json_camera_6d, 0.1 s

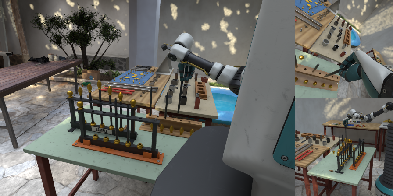R 194 -108 939, -3 92 39, 44 -34 83, 2, tips 15 36 124, 21 55 126, 4 51 125, -13 47 122, -28 49 109. Base. Camera 585, 4 -93 -38
{"arm": {"position": [0.194, -0.108, 0.939], "rotation": [-0.895, -0.196, 0.401, 0.445, -0.337, 0.830], "gripper": 0.002, "thumb": [0.015, 0.036, 0.124], "index": [0.021, 0.055, 0.126], "middle": [0.004, 0.051, 0.125], "ring": [-0.013, 0.047, 0.122], "little": [-0.028, 0.049, 0.109]}, "base": [0.000, 0.000, 0.000]}

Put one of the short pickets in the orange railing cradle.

{"arm": {"position": [0.168, -0.125, 0.915], "rotation": [-0.956, -0.140, 0.257, 0.291, -0.365, 0.884], "gripper": 0.000, "thumb": [0.016, 0.048, 0.121], "index": [0.020, 0.045, 0.122], "middle": [0.004, 0.048, 0.123], "ring": [-0.013, 0.047, 0.122], "little": [-0.028, 0.049, 0.109]}, "base": [0.000, 0.000, 0.000]}
